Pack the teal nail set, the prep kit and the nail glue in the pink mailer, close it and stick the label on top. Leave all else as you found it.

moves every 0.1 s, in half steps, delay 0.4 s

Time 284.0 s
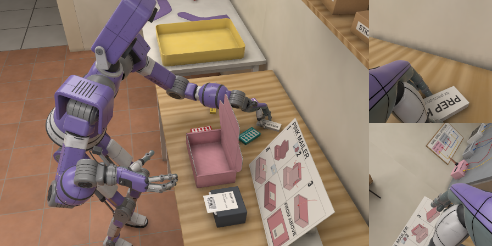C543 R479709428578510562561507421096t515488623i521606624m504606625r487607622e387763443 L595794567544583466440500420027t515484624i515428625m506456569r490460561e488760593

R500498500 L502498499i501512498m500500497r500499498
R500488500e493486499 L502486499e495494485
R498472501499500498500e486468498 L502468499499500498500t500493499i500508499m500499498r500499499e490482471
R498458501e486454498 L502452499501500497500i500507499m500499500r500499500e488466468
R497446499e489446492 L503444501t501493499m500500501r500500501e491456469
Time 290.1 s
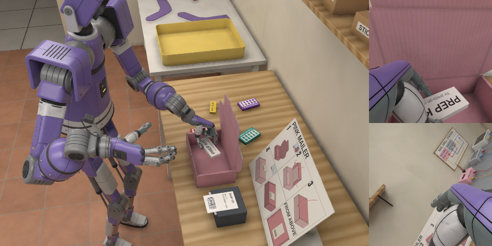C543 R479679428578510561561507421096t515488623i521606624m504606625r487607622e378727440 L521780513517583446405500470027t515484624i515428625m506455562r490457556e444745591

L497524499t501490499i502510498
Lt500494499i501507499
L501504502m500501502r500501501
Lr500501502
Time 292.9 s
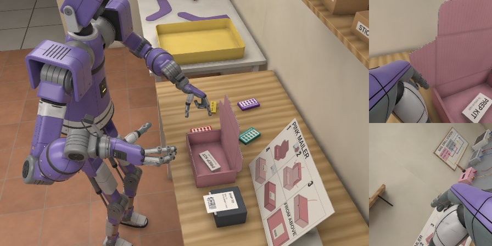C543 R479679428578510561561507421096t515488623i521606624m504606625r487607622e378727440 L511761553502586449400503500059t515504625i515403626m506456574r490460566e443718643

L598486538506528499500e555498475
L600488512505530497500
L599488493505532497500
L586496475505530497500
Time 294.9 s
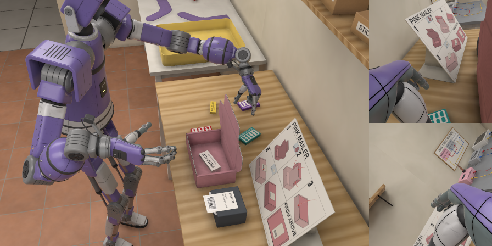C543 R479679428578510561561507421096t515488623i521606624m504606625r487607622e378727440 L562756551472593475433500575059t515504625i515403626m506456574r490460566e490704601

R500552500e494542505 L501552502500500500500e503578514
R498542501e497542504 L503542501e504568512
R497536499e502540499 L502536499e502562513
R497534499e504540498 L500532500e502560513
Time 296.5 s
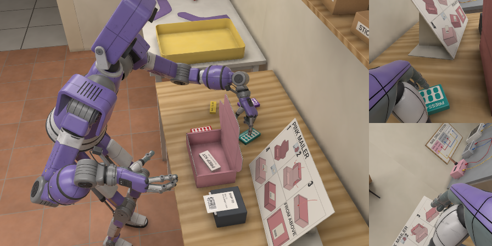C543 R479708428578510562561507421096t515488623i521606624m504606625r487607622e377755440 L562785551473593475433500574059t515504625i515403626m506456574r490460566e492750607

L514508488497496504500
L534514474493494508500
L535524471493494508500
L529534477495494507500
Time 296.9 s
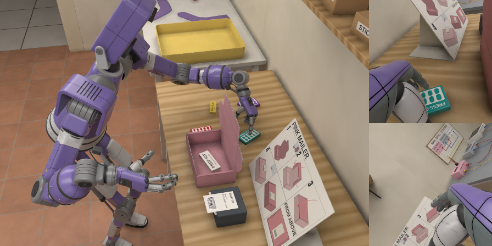C543 R479709428578510562561507421096t515488623i521606624m504606625r487607622e377756440 L562785551473593475433500575059t515504625i515403626m506456574r490460566e492750607

L516536487
L506534495
L502522499
hold
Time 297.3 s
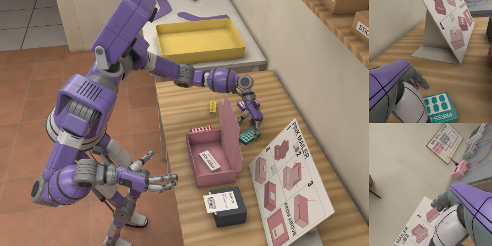C543 R479709428578510562561507421096t515488623i521606624m504606625r487607622e377756440 L568790546468590469430500571059t515504625i515403626m506456574r490460566e497748598

Li500498500
Lt500495501i500504501
Lt500490501i500510501m500500497r500500497
Lt500486502i500513502
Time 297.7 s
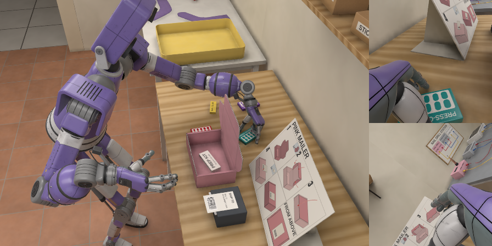C543 R479709428578510562561507421096t515488623i521606624m504606625r487607622e377756440 L569794545468590469430500571059t515504625i515403626m506456574r490460566e498748595

Lt500489501m500500497r500500497
Lt500492500i501507500m500500497r500500497
Lm500500497
Lm500500497r500500497
Lt499495499i500505499m500500497r500499497
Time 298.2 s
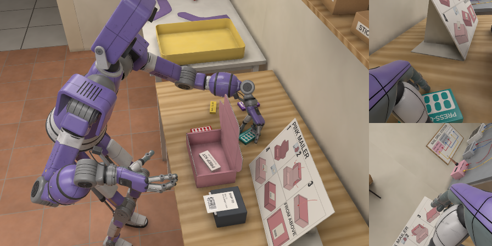C543 R479709428578510562561507421096t515488623i521606624m504606625r487607622e377756440 L569794545469590469430500571046t516495626i515411627m506456571r490460563e498748595

Lm500500497
Lt499493499i500506499m500500497r500499498
Lt499490499i500509499m500500497r500499498
Lt499488498i500512498m500499498
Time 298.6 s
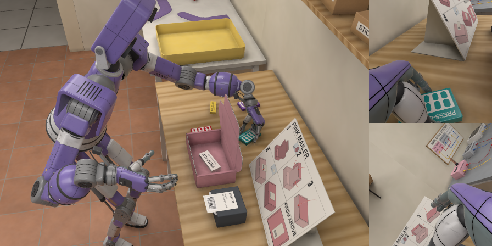C543 R479709428578510562561507421096t515488623i521606624m504606625r487607622e377756440 L569794545469590469430500571038t516490626i516417627m506456567r490459559e498748595

Lt499487498i500513498r500499499
Lt500486498i501514498
hold
hold
L497482508500498500500
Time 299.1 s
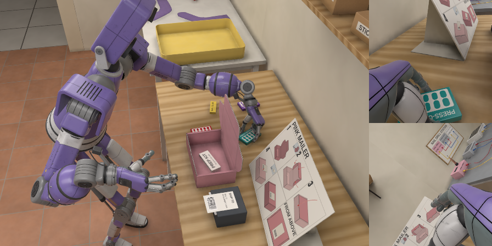C543 R479709428578510562561507421096t515488623i521606624m504606625r487607622e377756440 L569794545468590469430500571035t516487625i516419626m506455563r490458556e498748595

L493460517500496500500
L485450537500492500500
L475454557500486500500
L470456573500482500500
L466456584498482501500
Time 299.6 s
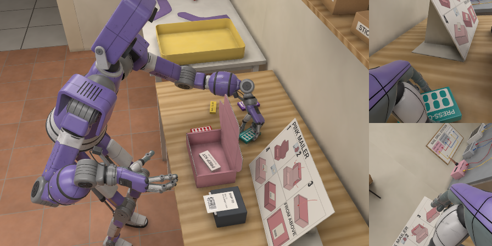C543 R479709428578510562561507421096t515488623i521606624m504606625r487607622e377756440 L569790547469590469429500570035t516487624i516419626m506455563r490457556e497748599

L464458585498482501500
L463460583498480501500
L464458585499480503500
L466458584499482503500
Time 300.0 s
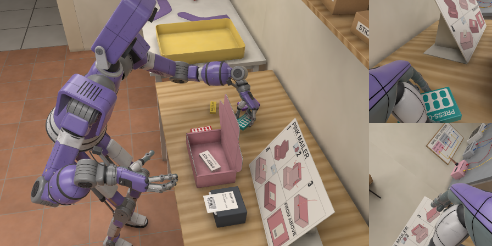C543 R479709428578510562561507421096t515488623i521606624m504606625r487607622e377756440 L562780562474590465420500560035t516487624i516419626m506455563r490457556e487750615

L466458584500480500500
L468462579500482500500
L479474551500490500500
hold
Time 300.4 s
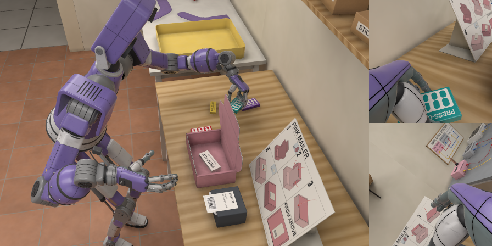C543 R479709428578510562561507421096t515488623i521606624m504606625r487607622e377756440 L554770580479590461412500547035t516487624i516419626m506455563r490457556e475748631

hold
L502502499499500503500
hold
hold
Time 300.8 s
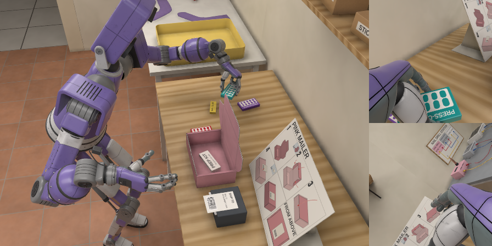C543 R479709428578510562561507421096t515488623i521606624m504606625r487607622e377756440 L550765591483590459408501540035t516487624i516419626m506455563r490457556e468744639

B499497503
B498493508
B496488514
L498498496502500499500 B495483519
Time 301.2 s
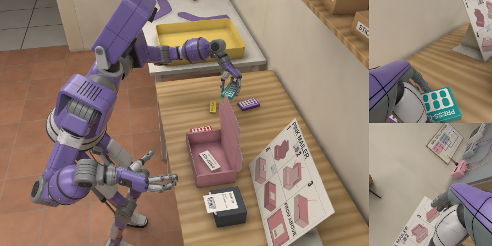C543 R479709428578510562561507421096t515488623i521606624m504606625r487607622e377756440 L550765591482590459408500539035t516487624i516419626m506455563r490457556e468744639

B493478524
B492473529
B492470532
B491468536
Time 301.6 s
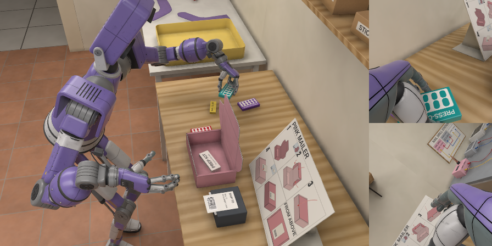C543 R481709427576510565564507424096t515488623i521606624m504606625r487607622e378756435 L545765593484590459407500536035t516487624i516419626m506455563r490457556e462744637

B491467537
B490464540
L500500500 B490463541
B490463540
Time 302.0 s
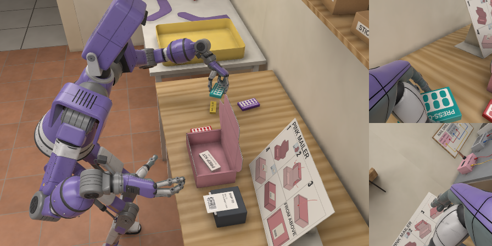C543 R484709423569510572571507430096t515488623i521606624m504606625r487607622e381756421 L533765594488590458404500527035t516487624i516419626m506455563r490457556e445744631

B490464539
B490466538
B491469535
B492471532
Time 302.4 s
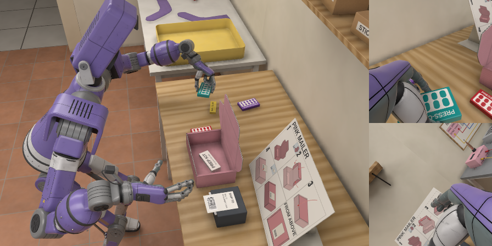C543 R490709419560510580579507440096t515488623i521606624m504606625r487607622e388756404 L516765595494590457401500515035t516487624i516419626m506455563r490457556e425744620

B493474528
B494479523
B495484518
B497489513
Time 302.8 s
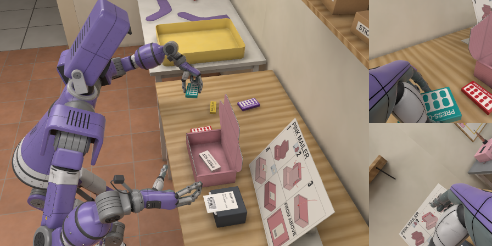C543 R495709416551510586586507449096t515488623i521606624m504606625r487607622e395756390 L502765594499590456400500504035t516487624i516419626m506455563r490457556e409744609

B498493508
hold
hold
hold
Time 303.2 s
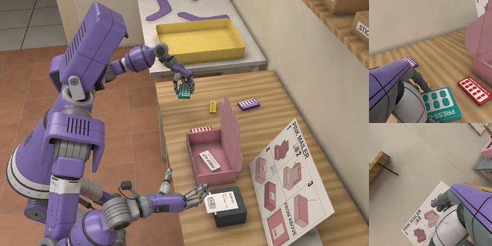C543 R498709415546510588588507454096t515488623i521606624m504606625r487607622e400756383 L495765593501590456400500498035t516487624i516419626m506455563r490457556e401744602

hold
hold
L515496459500492500500
L529492420500484500500
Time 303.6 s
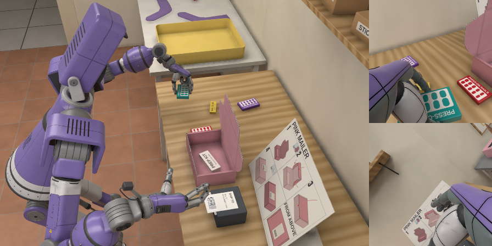C543 R498709415545510589589507454096t515488623i521606624m504606625r487607622e400756383 L494765593501590456400500497035t516487624i516419626m506455563r490457556e400744602

L536490402500482500500
L535490404500482500500
L535490404500482500500
L534490407499482498500
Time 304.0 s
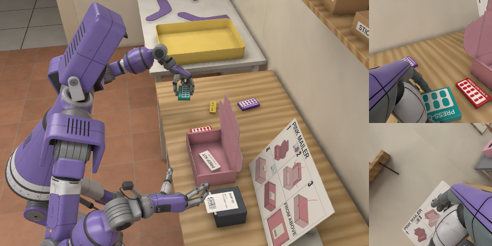C543 R498709415545510589589507454096t515488623i521606624m504606625r487607622e400756383 L498764584504590456400500491035t516487624i516419626m506455563r490457556e401746601

L535490404499482498500
L534490411500484500500
L520492445500490500500
L506496481
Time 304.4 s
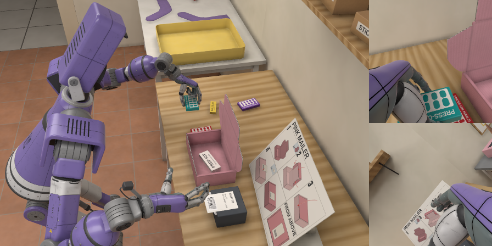C543 R498709415545510589589507454096t515488623i521606624m504606625r487607622e400756383 L506762563510590457403500478035t516487624i516419626m506455563r490457556e411751595

L500500500
hold
hold
hold
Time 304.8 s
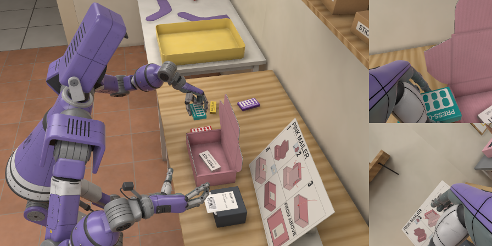C543 R498709415545510589589507454096t515488623i521606624m504606625r487607622e400756383 L510761551513590458405500470035t516487624i516419626m506455563r490457556e419754589

L510506462
L521510420t502486498i500513498
L526510404
L526510404499500498500
L523512408
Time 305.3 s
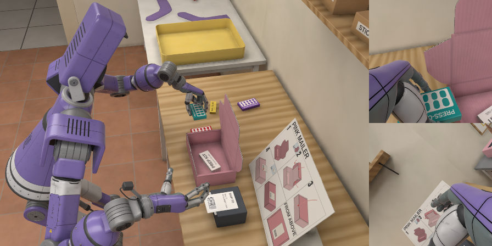C543 R498709415545510589589507454096t515488623i521606624m504606625r487607622e400756383 L511761550513590458405500470035t516487624i516419626m506455563r490457556e421755588

L522514411
L523522417t499487499
L521534427
L519546444
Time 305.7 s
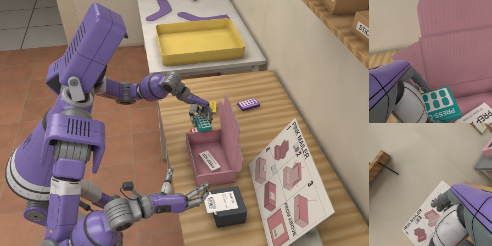C543 R498709415545510589589507454096t515488623i521606624m504606625r487607622e400756383 L516764530513590458405500470035t517487624i515419625m506455563r490457556e431759575

L513556460
L510562470
L505560479
L503556487
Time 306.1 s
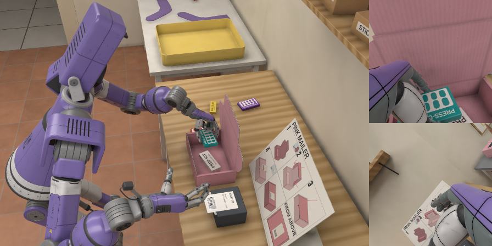C543 R498709415545510589589507454096t515488623i521606624m504606625r487607622e400756383 L521769512513590458404500470035t516487624i515419625m506455563r490457556e437763564

L499546494
L499536498
L500526500
L500512500
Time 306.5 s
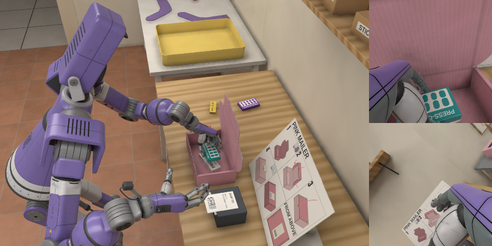C543 R498709415545510589589507454096t515488623i521606624m504606625r487607622e400756383 L523783506513590458404500470035t516487625i515419625m506455563r490457556e434766559

L500504500
hold
hold
R499474516527490500500t500505501i500495501m500494500r500495500 Lt500493500i501507500
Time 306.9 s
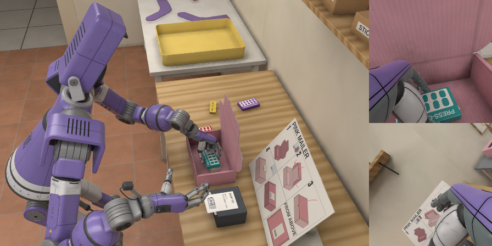C543 R498709415545510589589507454096t515488623i521606624m504606625r487607622e400756383 L523790506514590458405500470035t516487625i515419625m506455563r490457556e431768558

R497448535555480499500t500511501i500489501m500489500r500489500 L500498500t500499500i500500501
R497440539564478499500t500511501i500488501m500488500r500488500 Lt500501500i500499500
R496440538565478501500t500512500i500488500m500488500r500488500 Lt500502500i500499500
R497442530564476504500t500512500i500489500m500488500r500488500 Lt500502500i500499499
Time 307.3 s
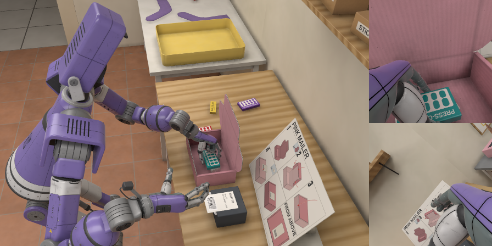C543 R498706416542502591590511458096t515489623i521604625m504605625r488605622e402756383 L523790506514590458405501470035t516488625i515419625m506455563r490457556e432768558

R496446524564474506500t500512500i500489500m500488500r500488500 L499496503t500503500i500498500
R497450517563474509500t500507500i500494500r500493500 L497474513t500506500i500493500m500501504r500501504
R496454511561474510500t500505500i500498500m500499500r500495500 L495450525i500494500m500502507r500501505
R497456508562472512500t500501500i500498500m500498500r500498500 L491434536t499504500m500502507r500501505e511478535
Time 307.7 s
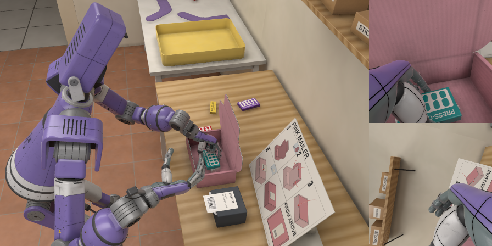C543 R497691424527458587595527484068t515505624i521587626m504588625r488589622e409761387 L523790506514590458405501470038t516490625i515417625m506455563r490457556e432768558

R500460504560470512500t500503500i500496500m500496500r500496500 L486430543m500500506r500501505
R504464498559470515500t500501500i500499500m500499500 L483426551501502502500m500499504r500501505
R506472495557470516500t500507499i500496499m500498499r500498500 L482428558504502503500m500499503
R508476494556468519500t500499500i500499500m500499500 L480440568513506503500
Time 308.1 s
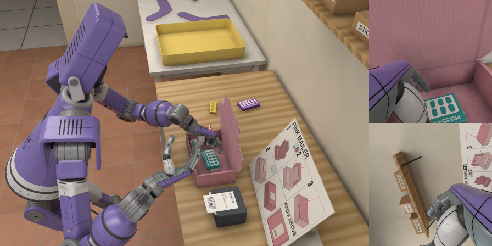C543 R496679426516423562592534519054t515513624i521581626m504582625r488580622e415764391 L522780511514590458405501470046t516495625i515411625m506457570r490458561e433765563

R511478495556466519500t500504500i500497500m500497500 L478458576523508502500
R513484496556466519500t500499500i500500501m500499500 L478472585532510502500
R517490494554466522500 L478484589536514504500
R521494494555464524500t500499500i500501500 L480488593539514503500
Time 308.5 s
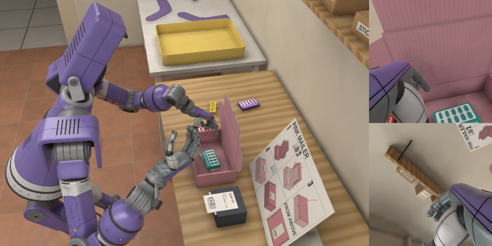C543 R497671424516405526579529554046t515517624i521577625m504579625r488578622e419765393 L518765524512591462404501472048t515496625i515410625m506456574r490459566e434759573

R522500496554466522500 L483494587539514503500
R525504496555464524500 L497506584540514504500
R529508499553464525500 L515520580540514504500
R531514504551464526500 L536536572539514503500
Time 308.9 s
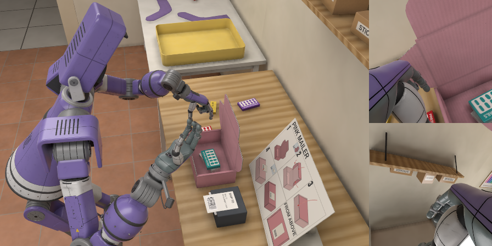C543 R501669421530405491557510581046t515516624i521577626m504577625r488578622e421762390 L513761544509599486402506482048t515496625i515410625m506456574r490459566e430751585

R533520508550464529500 L548546565539514503500
R533524512551464530500 L555552564541514502500
R532526515551466530500 L553554561541514502500e517492494
R530530521551466530500 L548554556540514500500e516496492
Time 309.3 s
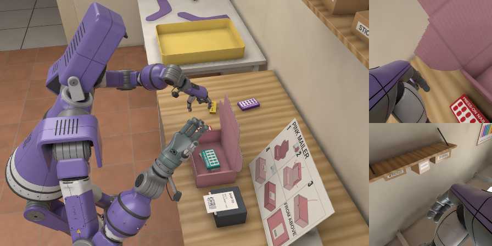C543 R508671420553422466533483593047t515516624i521577626m504577625r488578622e423759387 L515765563506599515400506495048t515496625i515410625m506456574r490459566e428746591

R531536527552466532500 L541558551540514500500e513504489
R530538529547466532500 L527560540538514501500
R526536529545468531500 L515556530537514502500
R516524519528482520500 L507536514524510499500
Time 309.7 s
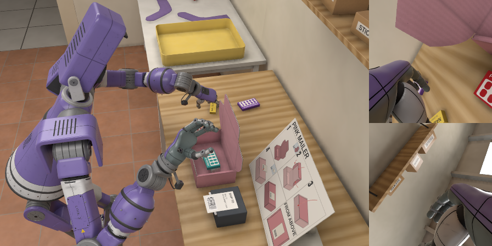C543 R516678424578453459516452586047t515516624i521578626m504577625r488578622e427757386 L527776578506589544400504507048t515496625i515410625m506456574r490459566e432744590

hold
L499502498500500500500
R500498500500500500500
R500500500
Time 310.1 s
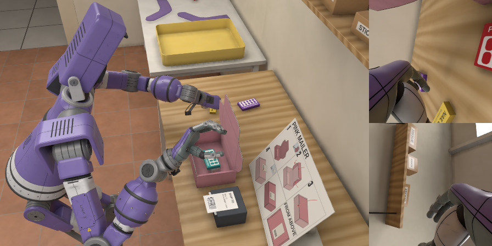C543 R522687430593483467512431571047t515516624i521578626m504577625r488578622e432757388 L531787586510576564401499516048t515496625i515410625m506456574r490459566e433746588

R502504504504498503500 L501502502t500499500i500504501
R507520519520486517500 L501510520499502498500t500493500i500510501
R514538538538474530500 L502520539499504498500t500490500i500512500
R516550550547470539500 L503524546t500490500i500509500
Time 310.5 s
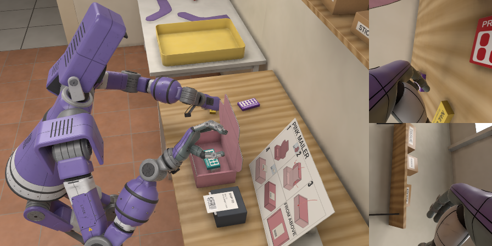C543 R523687430593484467513430571047t515516624i521578626m504577625r488578622e432757388 L531787586510576565401499516048t515496625i515410625m506456574r490459566e433746588

R513554554546472542500 L505524540500504500500t500491500i500510500
R508558556545474545500 L503524528t500491500i500512500
R500560558546478546500 L502520517t500491500i501514500
R491562563542482548500 L500512509t500490500i500508500
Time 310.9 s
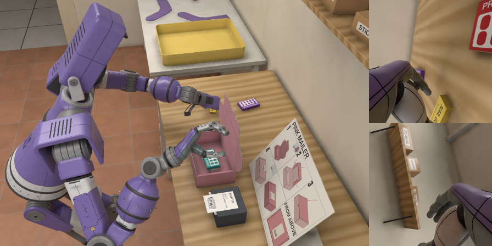C543 R525695437598509481518418555047t515516624i521578626m504578625r488578622e435758390 L531790592512576564402500518033t515487625i515422626m506456574r490459566e431746589

R487566563539484547500 L499504503t500489500i500506500
R492568555533486539500 Lt501497499i501506498
R503564541523490529500 Lt502494497i502512496m500500498r500500498
R515566526513494518500 Lt502490496i503517494m500500497r500500497
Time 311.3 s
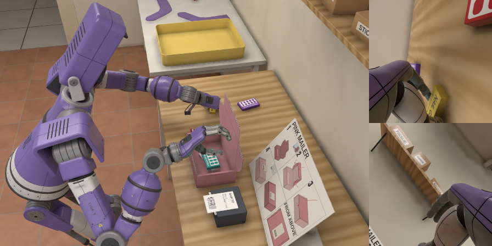C543 R525710451589545507541414530047t515516624i521578626m504578625r488578622e440762398 L532794597513576564402500520017t515477625i515435626m506456574r490459566e430746590

R522562513 Lt501491498i501510497m500500497r500500497
R514538506 Lt501494499i501505499m500500497r500500497
Lm500500497r500500497
Lt501492499i501506499m500500497r500500497
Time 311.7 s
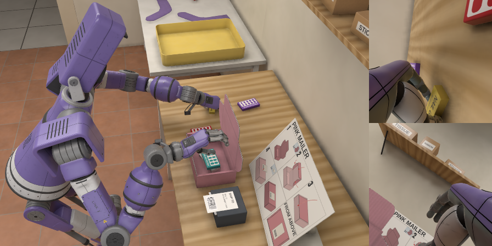C543 R525725461576561524558421518047t515516624i521578626m504578625r488578622e438768406 L532794597513576564402500520016t515478624i515438625m506456572r490459564e430746590

Lt501493499i501505499m500500497
Lt501492499i501506498m500500497r500499498
Lt501491499i501508498m500500497r500499498
L500496500t501489498i501510497m500500497r500499498
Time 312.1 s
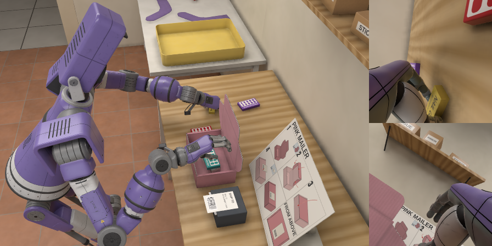C543 R527730462576561524558421518047t515516624i521578626m504578625r488578622e435769407 L532794597513576564402500520016t515478624i515437626m507456568r490459560e430746590

L500476500500504500500t501487498i501511497m500499498r500499498
L500450500500510500500t501489498i502510497m500499498
R500500500 L494436492500522500500t501494499i501506499
L487434479500534500500i501505499m500500501
L476444461500544500500i501506498m500501502r500500501
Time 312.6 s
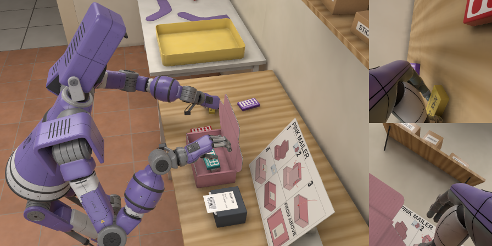C543 R527730462576561524558421518047t515516624i521578626m504578625r488578622e435769407 L532792597514576564402500521016t515477624i515437625m507456564r490458557e430746590

L466452441500552500500t500492498i501508497e457454544
L460462428498554501500t500491498i501510497m500500499
L459464422498554501500t500489498i501510497r500500499
L458468420498556501500t501488498i502511497
